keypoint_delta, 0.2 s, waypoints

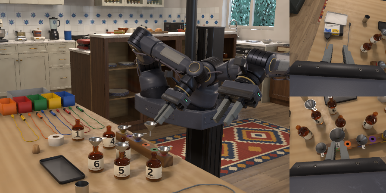R 55 362 1201, -62 72 -31, -45 -1 89, 11. L 219 278 933, -57 67 -48, -64 0 77, 26. Camera 499, 0 22 97, 100 -1 0

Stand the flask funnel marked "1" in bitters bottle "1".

R461477527503500499505500490 L500500500
